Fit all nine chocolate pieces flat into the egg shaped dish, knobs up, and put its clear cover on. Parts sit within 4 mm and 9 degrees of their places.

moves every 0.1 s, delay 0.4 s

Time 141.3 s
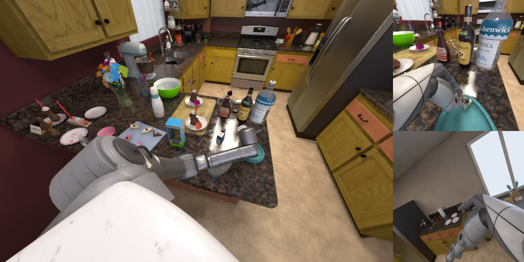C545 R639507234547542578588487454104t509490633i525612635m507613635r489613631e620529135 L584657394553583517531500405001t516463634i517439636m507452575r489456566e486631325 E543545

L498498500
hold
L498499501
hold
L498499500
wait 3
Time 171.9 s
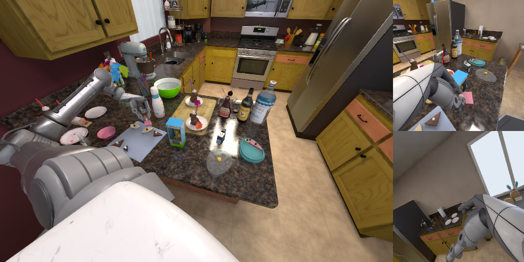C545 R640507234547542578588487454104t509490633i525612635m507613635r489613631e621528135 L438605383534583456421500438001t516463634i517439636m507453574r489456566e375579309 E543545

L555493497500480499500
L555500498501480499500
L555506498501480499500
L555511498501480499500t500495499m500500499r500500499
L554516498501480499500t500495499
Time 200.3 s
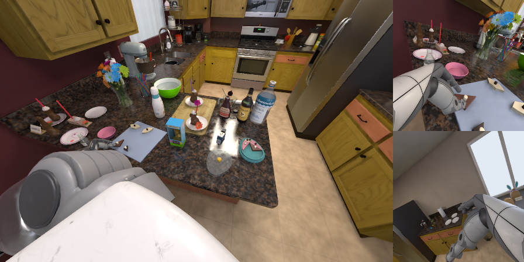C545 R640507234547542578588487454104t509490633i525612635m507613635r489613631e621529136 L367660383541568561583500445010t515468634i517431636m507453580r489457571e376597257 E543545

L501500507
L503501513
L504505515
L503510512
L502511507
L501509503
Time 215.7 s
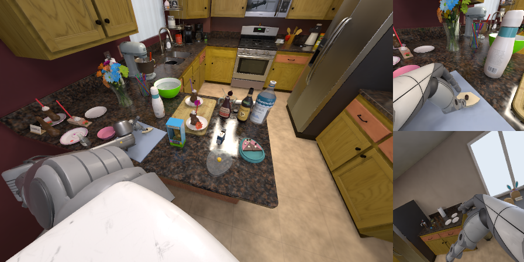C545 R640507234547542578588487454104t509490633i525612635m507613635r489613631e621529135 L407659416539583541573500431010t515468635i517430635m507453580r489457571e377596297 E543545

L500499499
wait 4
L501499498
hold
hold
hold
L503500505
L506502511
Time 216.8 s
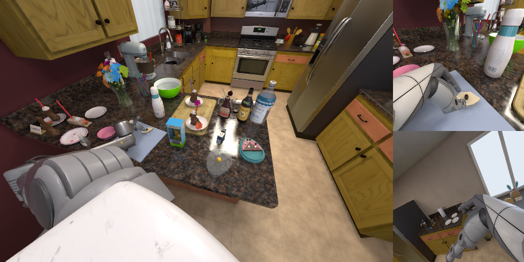C545 R640507234547542578588487454104t509490633i525612635m507613635r489613631e621529135 L408659416539583541573500431010t515468635i517430635m507453580r489457571e378597297 E543545

L506507513
L505511510
L502512504e507507506
L501509500
L500504499
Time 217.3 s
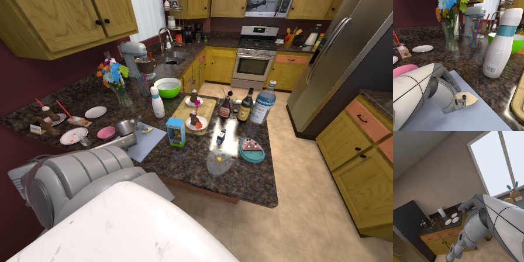C545 R640507234547542578588487454104t509490633i525612635m507613635r489613631e621529136 L409660418539583541573500431010t515468635i517430635m507453580r489457571e379598299 E543545

hold
hold
Lt501497500i500501500
Lt501494500i500504500
Lt500499499
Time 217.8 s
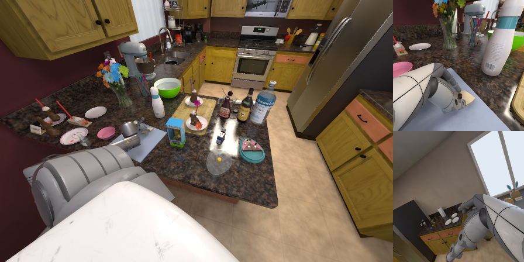C545 R640508234547542578588487454104t509490633i525612635m507613635r489613631e621529135 L410665421539583541573500431010t515468635i517431635m507453580r489457571e382602302 E543545

Lt500499499i500505500
Li500505500
Li500505500
Lt500498499i500502499
Lt501495499i501504498m500500498r500500498
Lm500500497r500500497
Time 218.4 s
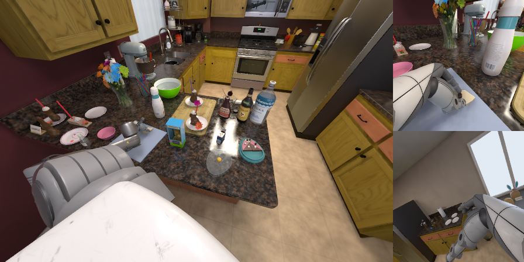C545 R640508234547542578588487454104t509490633i525612635m507613635r489613631e621529135 L410665421539583541573500431007t516467634i517434636m507453580r489457571e382602302 E543545

Lt501494499m500500496r500500497
Li500504499m500500497r500500497
Lm500500497
Lr500499498
L499499499
L499496499
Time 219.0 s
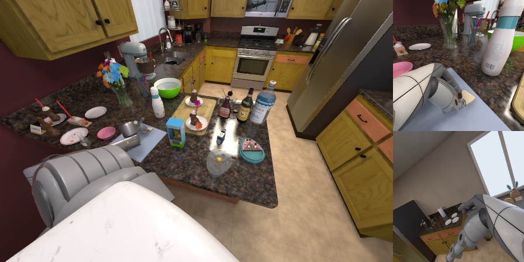C545 R640508234547542578588487454104t509490633i525612635m507613635r489613631e621529135 L410665421539583541573500431006t516467634i517436635m507453577r489457569e382602302 E543545

L500491498
L501484496
L503478492
L508471482
L513467472e483480483
L518469461e484482476
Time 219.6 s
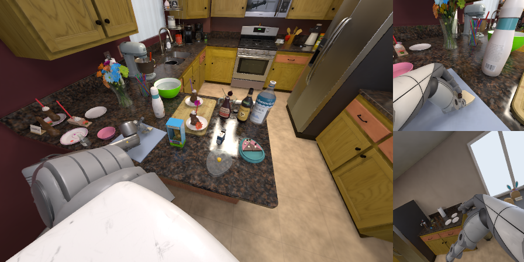C545 R640508234547542578588487454104t509490633i525612635m507613635r489613631e621529135 L410664421539583541573500431006t516467634i517436635m507453574r489456566e382601301 E543545

L521475454e487488471
L523481450e491495467
L525486449e494499467
L527488449e497502469
L530491451e500506473
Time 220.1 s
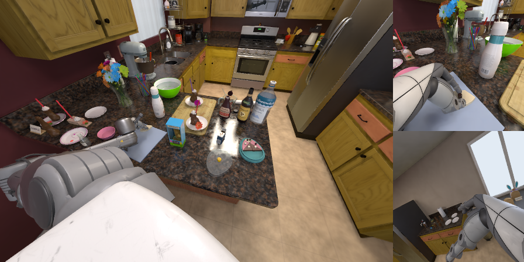C545 R640507234547542578588487454104t509490633i525612635m507613635r489613631e621528135 L415650410538583541573500431006t516467634i517436635m507453574r489456566e375592294 E543545

L537493456e504512481
L543495461e509518491
L548497468500503500500e512521501
L551498474499506499500e514523509
L553499480499510499500e514521516
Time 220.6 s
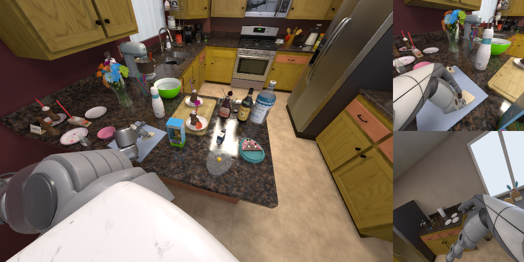C545 R640507234547542578588487454104t509490633i525612635m507613635r489613631e621528136 L429643385538583541573501432006t516467634i517436635m507453574r489456566e372593279 E543545

L555501483499513499500e514519522
L556501487500515500500e515518527
L557501490500516500500e518518531
L557502494499516499500e521518534
L557503496499516499500e525519535
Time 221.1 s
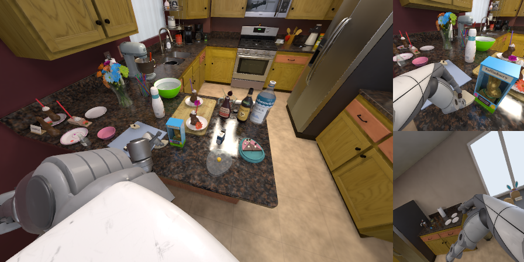C545 R640508234547542578588487454104t509490633i525612635m507613635r489613631e621529136 L453641369541583538568500427006t516467634i517436635m507453574r489456566e378604279 E543545

L557503498500516499500e528518536
L558503499500516499500e530517537
L557503501499516499500e533515537
L557503502499516500500e535514536
L557504502500516500500e536511535
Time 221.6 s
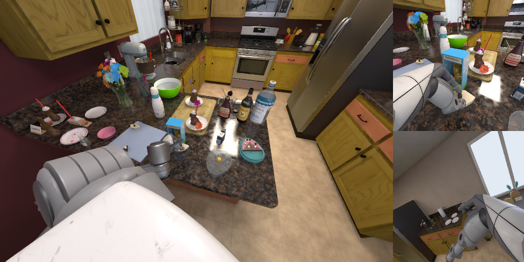C545 R640507234547542578588487454104t509490633i525612635m507613635r489613631e621529136 L483642364549583526547500412006t516467634i517436635m507453574r489456566e389614295 E543545

L558504503500516499500e537509534
L558504504500516499500e539508533
L558503504500516499500e540506532
L557503504500515500500e541503531
L558503504500515500500e542501529
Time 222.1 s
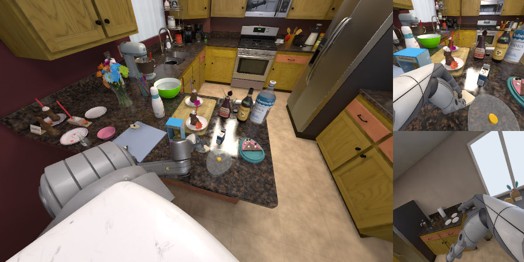C545 R640508234547542578588487454104t509490633i525612635m507613635r489613631e620529135 L512644364554583512521500402006t516467634i517436635m507453574r489456566e406622313 E543545

L558503503500516499500e543499527
L558504503500516499500e543498526
L557505504500515499500e544496525
L556508504500515499500
L552512504500515499500
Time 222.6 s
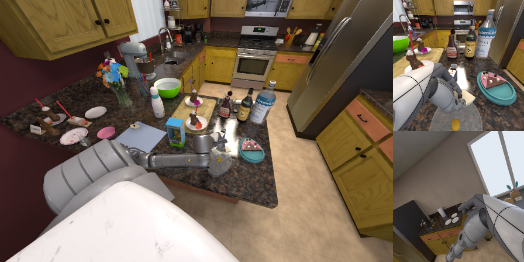C545 R639508234547542578588487454104t509490633i525612635m507613635r489613631e620529135 L542647365555583497494500400006t516467634i517436635m507453574r489456566e427625329 E543545

L546515504500515499500
L533516503500513499500
L521516502500510500500
L509514501500506500500
L504510501501503499500
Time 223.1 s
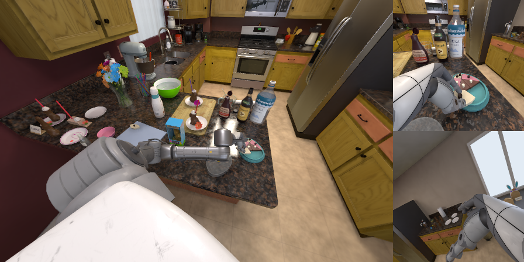C545 R639507234547542578588487454104t509490633i525612635m507613635r489613631e620529135 L571651366553583481467499405006t516467634i517436635m507453574r489456566e449623340 E543545

L500506500
hold
hold
hold
hold
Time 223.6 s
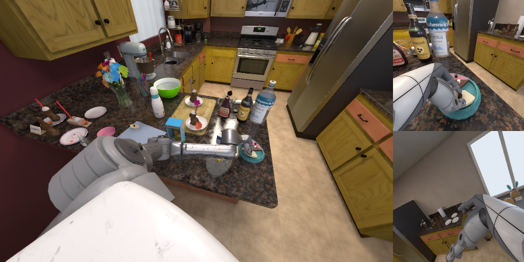C545 R639507234547542578588487454104t509490633i525612635m507613635r489613631e620529135 L582659367549583473453500412006t516467634i517436635m507453574r489456566e457621343 E543545

hold
L498499501
hold
hold
hold
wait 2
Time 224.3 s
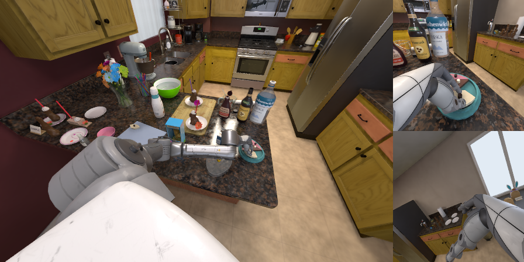C545 R639507234547542578588487454104t509490633i525612635m507613635r489613631e620529135 L582660367549583474453500412006t516467634i517436635m507453574r489456566e457622343 E543545

hold
L499499501499501501500
L499500502
L499503502
L499506500
L499506499
L498505499500501500500
L497504500500502500500
L496503501500503500500
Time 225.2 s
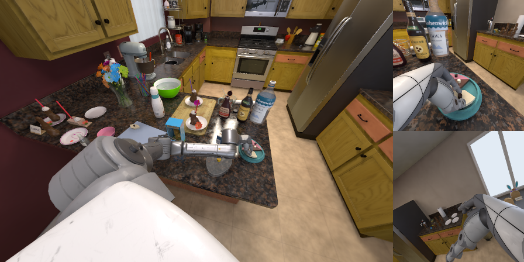C545 R639507234547542578588487454104t509490633i525612635m507613635r489613631e620529135 L582660368548583473452499412006t516467634i517436635m507453574r489456566e457621343 E543545

L496502501500506500500e497488512
L496500501500509500500e496484516
L496499502
L497499501499503500500
hold
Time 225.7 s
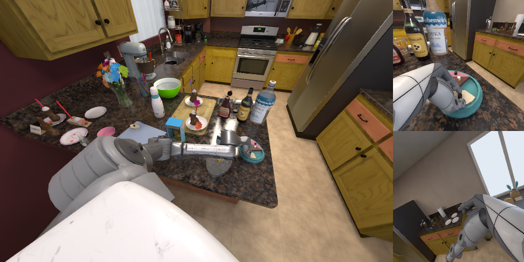C545 R639507234547542578588487454104t509490633i525612635m507613635r489613631e620529135 L582663368548583471450499413006t516467634i517436635m507453574r489456566e457621343 E543545

L499499499500500500500t500499500
hold
L498499499
hold
Li500501500
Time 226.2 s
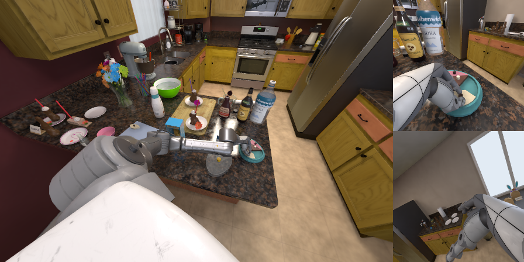C545 R639507234547542578588487454104t509490633i525612635m507613635r489613631e620529135 L581664368545583467443498418001t516462633i517437635m507453574r489456566e455616348 E543545

L499498499t500501500i500499500
hold
L499497500t500502500i500499500
L499497500t500502500
L499495500t500502500i500498500
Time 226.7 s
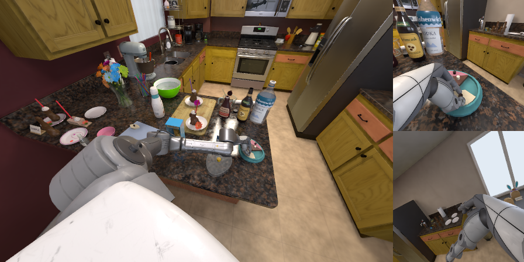C545 R639507234547542578588487454104t509490633i525612635m507613635r489613631e620529135 L581664368545583467443498418001t517462634i517437635m507453574r489456566e455616348 E543545

L498493499
L496489499t500501500i500497500m500500501r500500501
L490485496t499502500i499498500m500500502r500501503
L483481492i499498500m500501503r500501504
L470481486m500501503r500501504
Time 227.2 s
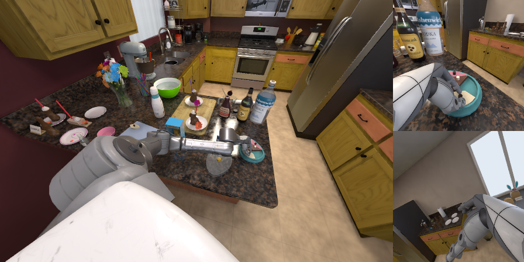C545 R639507234547542578588487454104t509490633i525612635m507613635r489613631e620529135 L581662368545583467443498418004t516465634i517435635m507453574r489456566e455616348 E543545

L458483481t500501501i500499500m500500502
L450488477m500500502e451492492
L447493475m500499502e448491488
L446497474499500499500e447492483
L445500475498499498500e446491479
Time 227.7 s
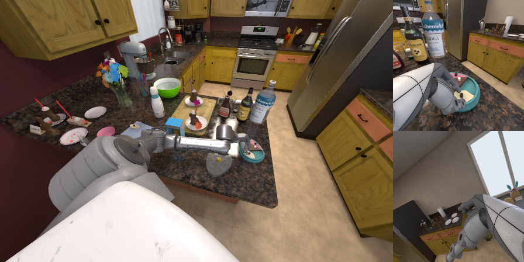C545 R639507234547542578588487454104t509490633i525612635m507613635r489613631e620529135 L574655364545583467443498418008t516467634i516432635m507454577r489457570e447614349 E543545

L445501479498499498500
L443500483499499498500
L442500487499499498500
L441501491498499498500
L441501495498499498500
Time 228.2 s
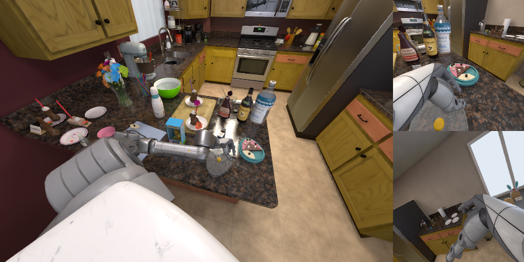C545 R639507234547542578588487454104t509490633i525612635m507613635r489613631e620529135 L548651352546582467444499417009t516468635i517431635m507453580r489457571e421610341 E543545

L440501498499498499500
L441501501499498499500
L441501504499498498500
L441501507499499498500
L441501508499499498500
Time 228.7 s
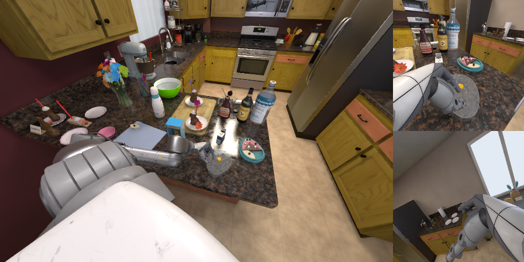C545 R640507234547542578588487454104t509490633i525612635m507613635r489613631e621529135 L518651347550580467446499416009t516468635i517431635m507453580r489457571e393598327 E543545

L441501510499498498500
L441501511499498498500
L441501513499498498500
L441501514499498498500
L441501515499498498500
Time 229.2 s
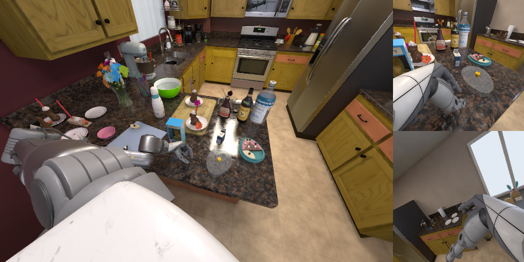C545 R640507234547542578588487454104t509490633i525612635m507613635r489613631e621529135 L488651349553578467448499414009t516468635i517431635m507453580r489457571e375577312 E543545

L442501516499498499500e496478495
L442501517499498499500e498482498
L442501517499498498500
L443500517499498498500
L444500517499498498500
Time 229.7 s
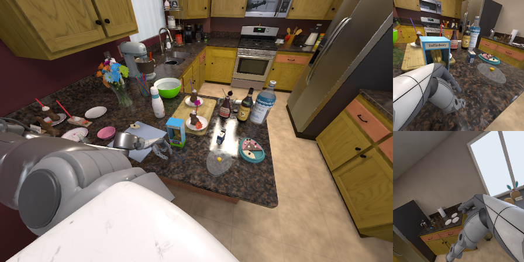C545 R640507234547542578588487454104t509490633i525612635m507613635r489613631e621529135 L459652356557575467451499413009t516468635i517431635m507453580r489457571e369560305 E543545

L443500517
L444500517500498499500
L444500517499498498500
L444501516499498498500
L445501517499498499500
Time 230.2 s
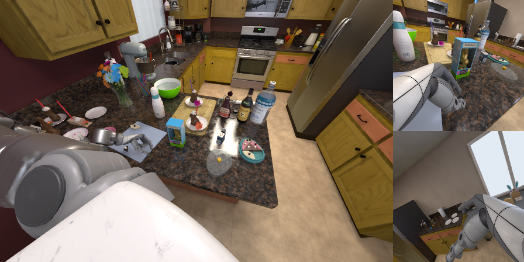C545 R640508234547542578588487454104t509490633i525612635m507613635r489613631e621529135 L430652365560573468454499411009t516468635i517431635m507453580r489457571e369553306 E543545

L445502517500498499500
L448505517500498498500
L454508515499498498500
L466511511
L479513508499499500500
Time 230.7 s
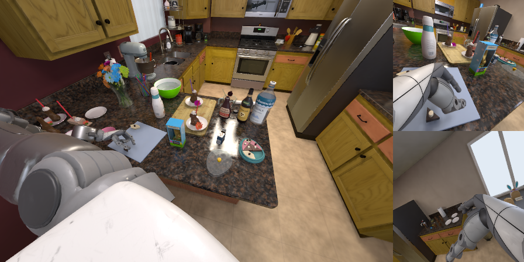C545 R640508234547542578588487454104t509490633i525612635m507613635r489613631e621529135 L400653374564571469457499410009t516468635i517431635m507453580r489457571e371558310 E543545

L491513504
L499511501500500500500
L502506499
hold
hold
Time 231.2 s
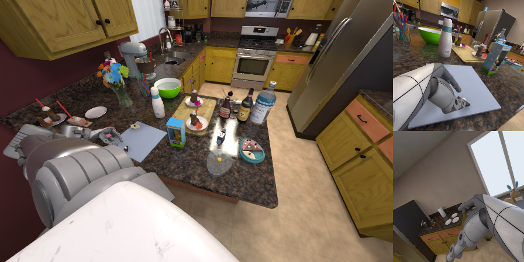C545 R640508234547542578588487454104t509490633i525612635m507613635r489613631e621529135 L380657381567568470460500409009t516468635i517431635m507453580r489457571e379582316 E543545

hold
hold
hold
L501499499
L502499498
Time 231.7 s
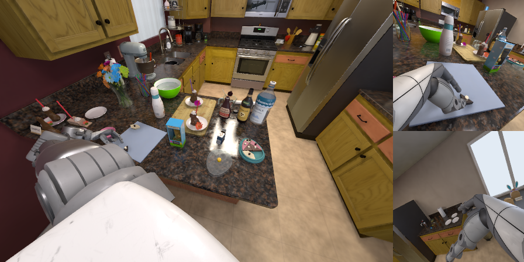C545 R640508234547542578588487454104t509490633i525612635m507613635r489613631e621529135 L379660382567568470460500409009t516468635i517431635m507453580r489457571e383588318 E543545

hold
hold
hold
hold
hold
hold
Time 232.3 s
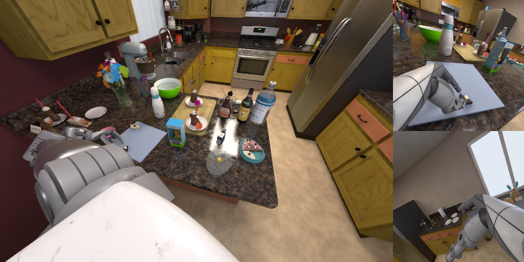C545 R640508234547542578588487454104t509490633i525612635m507613635r489613631e621529135 L379660382567568470460500409009t516468635i517431635m507453580r489457571e382587318 E543545

hold
L505500498
L510500497
L515502496
L516504496
L512508497
L506509498
L503509499
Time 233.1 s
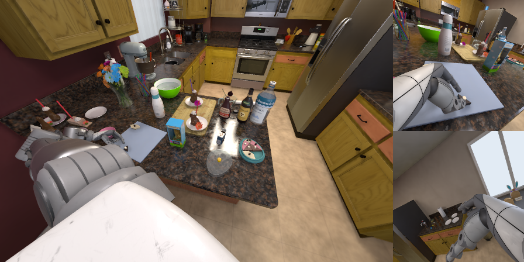C545 R640508234547542578588487454104t509490633i525612635m507613635r489613631e621529135 L382660381567568470459500409009t516468635i517431635m507453580r489457571e380584317 E543545

L501507499
hold
hold
hold
Lt501496500i500503500
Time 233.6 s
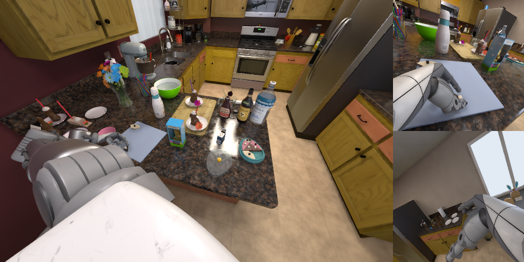C545 R640508234547542578588487454104t509490633i525612635m507613635r489613631e621529135 L387665381567568470460500409009t516468635i517431635m507453580r489457571e379583315 E543545

Lt501494500i500504500
Li500505500
Lt501495500i501505500
Lt501495500i501505500
Lt500499500i500501500
Lt500496498i500504498m500500499r500500499
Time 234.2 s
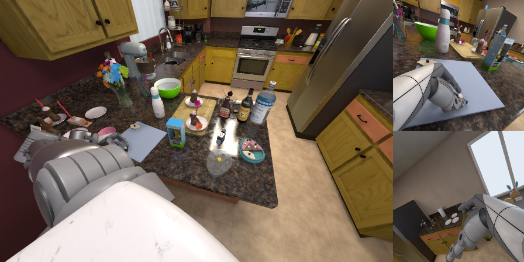C545 R640508234547542578588487454104t509490633i525612635m507613635r489613631e621529135 L387666381567568470460500409005t516464635i517433635m507453580r489457571e380585316 E543545

Lm500500497r500500497
Lt501494498i501506498m500500496
Li501506499r500500497
Lm500500497r500499498
Lr500499498
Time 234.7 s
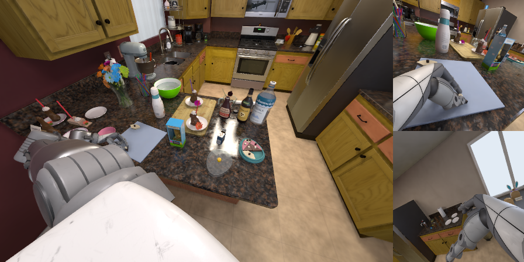C545 R640508234547542578588487454104t509490633i525612635m507613635r489613631e621529135 L386666381567568470460500409000t517461635i517436636m507453580r489457571e380585316 E543545

hold
L500497499
L500494499
L502488498
L504482497
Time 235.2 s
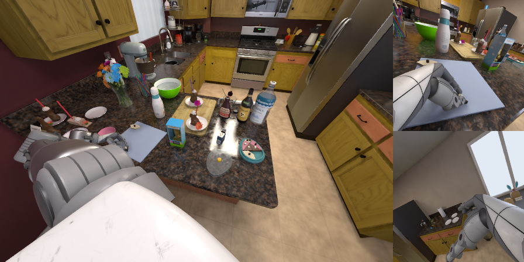C545 R640508234547542578588487454104t509490633i525612635m507613635r489613631e621529135 L387666381567568470460500409000t517461634i517437636m507453575r489456566e380585316 E543545

L511475495
L522468493
L534466490
L545470487
L551476484
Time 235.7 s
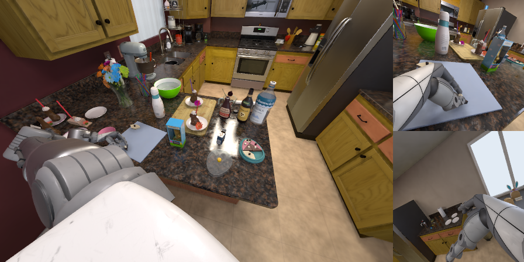C545 R640508234547542578588487454104t509490633i525612635m507613635r489613631e621529135 L387661380567568470460500409000t517461634i517437636m507453574r489456566e377578314 E543545

L554481484
Re499500500 L554485484e493486482
L554487484e489504472
L553487484500498499500e488516466
L553486484500495499500e490519467
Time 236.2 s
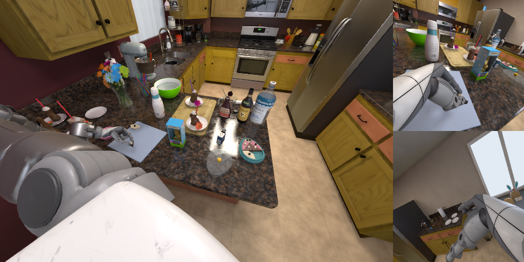C545 R640508234547542578588487454104t509490633i525612635m507613635r489613631e621529135 L406647376566569470459499409000t517461634i517437636m507453574r489456566e371552310 E543545

L553487484500492499500e493519472
L554487484501490499500
L555488484501489499500
L555489485500488499500
L555491487500487499500
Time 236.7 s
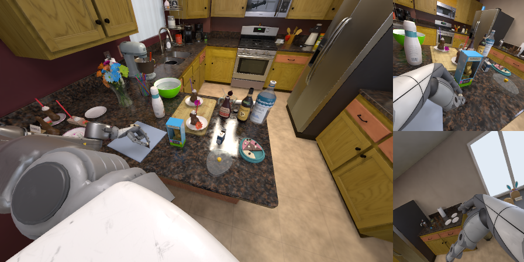C545 R640507234547542578588487454104t509490633i525612635m507613635r489613631e621528135 L434639368567569472462499407000t517461634i517437636m507453574r489456566e366552297 E543545

L555493488500487500500
L555493489500488500500
L555494491500488500500e518557510
L556496493500488500500e526563518
L556497495500488500500e536567524
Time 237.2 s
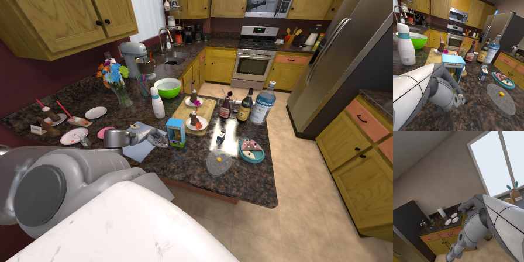C545 R640508234547542578588487454104t509490633i525612635m507613635r489613631e621529135 L462635361572568486481499402000t517461634i517437636m507453574r489456566e365566287 E543545

L556498496500488500500e547569526
L556501497500488501500e558570527
L556502499500488501500e568568526
L556504501500488500500e576562522
L556505502500488500500e581554517
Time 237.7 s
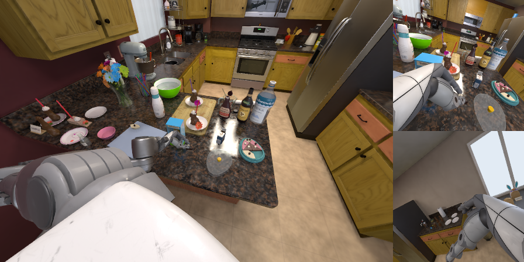C545 R640507234547542578588487454104t509490633i525612635m507613635r489613631e621528135 L492632357574568502504500400000t517461634i517437636m507453574r489456566e377597293 E543545

L556507504500488500500e583544513
L555508506500488500500e581534509
L555510508499488500500e578525506
L554511509499488500500e575517504
L554512510500489500500e571511503
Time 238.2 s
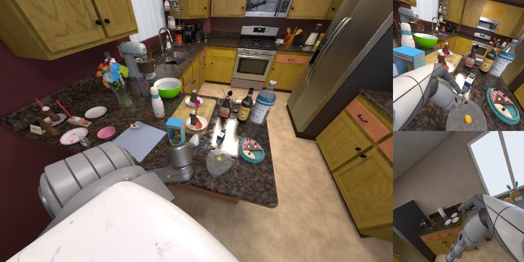C545 R640507234547542578588487454104t509490633i525612635m507613635r489613631e620528135 L522633358571568519526500403000t517461634i517437636m507453574r489456566e412631304 E543545

L553513511500488500500e569505502
L553513511500488500500e567499504
L552514511500488500500e561491514
L551516511500488500500e559487514
L548519511500488500500e558486506
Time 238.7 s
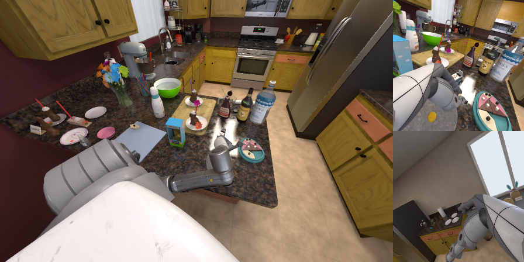C545 R639508234547542578588487454104t509490633i525612635m507613635r489613631e620529135 L550639363565568533546499411000t517461634i517437636m507453574r489456566e452643307 E543545

L544521510500488500500e556486497
L534521507500489499500e547486495
L522520504499491499500
L510518502499494500500
L503513501500497500500
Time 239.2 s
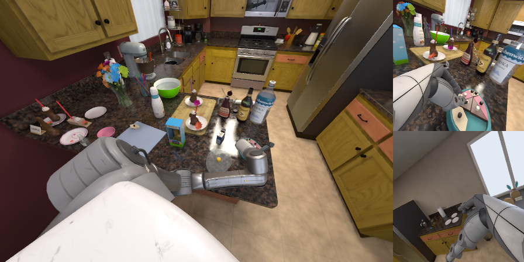C545 R639508234547542578588487454104t509490633i525612635m507613635r489613631e620528135 L578648369556568547565500424000t517461634i517437636m507453574r489456566e485639311 E543545

L500508501
hold
hold
hold
hold
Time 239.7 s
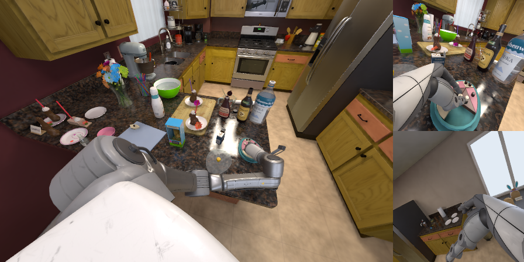C545 R639508234547542578588487454104t509490633i525612635m507613635r489613631e619528135 L589658371548568555575500434000t517461634i517437636m507453574r489456566e500634308 E543545

L498499500
L497499501
hold
L497499500
hold
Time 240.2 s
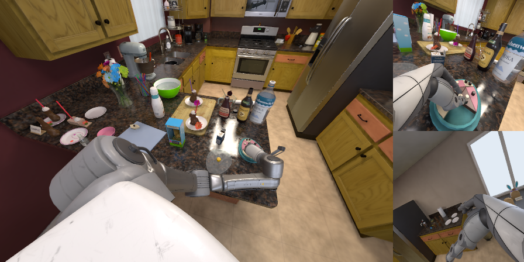C545 R639508234547542578588487454104t509490633i525612635m507613635r489613631e619528135 L589659372549568555575500434000t517461634i517437636m507453574r489456566e500634308 E543545

hold
hold
hold
hold
L499500499499497500500
